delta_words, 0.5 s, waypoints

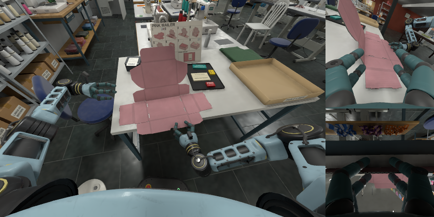R 102 533 279, -20 33 92, -98 0 -21, 35, tips 19 -26 131, 19 25 131, -19 26 131, -19 -25 131. L -275 409 420, 99 12 -2, 2 -35 -94, 60, tips 19 38 131, 19 -38 131, -19 -38 131, -19 38 132. Base. Head 3 53. Camera 1334, 0 80 60, 100 0 0

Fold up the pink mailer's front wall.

R left 2 up 8 away 15 tipnear 21 tipright 5 open 1i500500500m500500500r500500500 L right 6 down 11 away 11 tipaway 3 ccw 4 tipleft 7 open 1t500500500i500500500m500500500r500500500 B500500500 E500499
